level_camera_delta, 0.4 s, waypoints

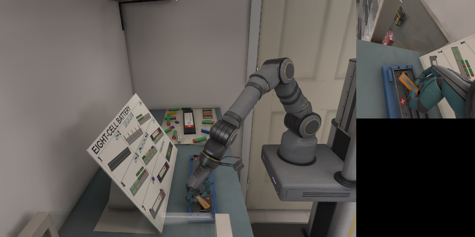R 33 506 527, 4 100 6, -87 7 -48, 7, tips 15 25 91, 15 51 92, 5 37 54. Base. Camera 1389, -2 41 91, 100 6 0

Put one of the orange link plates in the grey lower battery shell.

R500502500500500500501t500499500i500501500m500500500
